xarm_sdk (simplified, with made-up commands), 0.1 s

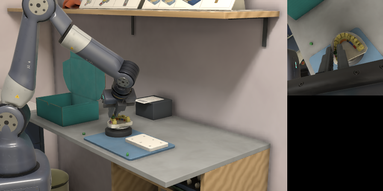R 414 76 91, -5 66 -75, 100 5 -2, 11. Camera 72 -1333 480, 30 93 -22, 95 -31 0
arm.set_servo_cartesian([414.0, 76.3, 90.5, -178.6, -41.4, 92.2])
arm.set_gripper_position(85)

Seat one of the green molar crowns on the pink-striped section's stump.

arm.set_servo_cartesian([413.6, 76.3, 88.1, -178.7, -41.3, 92.2])
arm.set_gripper_position(65)
